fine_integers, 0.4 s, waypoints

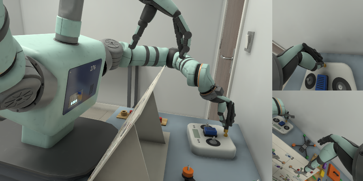R 358 -113 357, -8 0 -100, 100 0 -8, 81, tips 13 -10 103, 18 89 104, 3 90 105. L 565 182 86, 21 -21 -95, -71 -70 0, 7, tips 12 -29 104, 21 -47 105, 5 -49 104. Base. Camera 428 -504 402, -25 91 -32, 96 28 4
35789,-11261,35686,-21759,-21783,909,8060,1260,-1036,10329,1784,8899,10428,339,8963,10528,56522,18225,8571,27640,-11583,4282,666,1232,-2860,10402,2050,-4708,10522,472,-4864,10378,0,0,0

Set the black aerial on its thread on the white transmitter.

35790,-11277,35688,-21790,-21828,913,8060,1258,-1031,10331,1785,8896,10429,337,8961,10529,56842,18335,8712,27901,-11764,4187,0,1531,-3804,10119,1817,-3927,10218,554,-4730,10291,0,-3,0
